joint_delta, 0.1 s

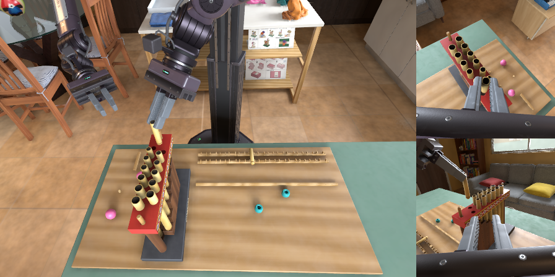R joints 48 64 -89 100 12 24 -121, 528 -115 287, 50 85 -17, 86 -50 0, 20. L joints 89 41 -102 112 -46 -37 -51, 560 60 325, 64 -23 -73, -34 -94 0, 12. Torso joints 910. Base. Camera 831 310 662, -59 -28 -76, -37 93 -5

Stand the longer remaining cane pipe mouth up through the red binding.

L497500497498507498495489 B500500500
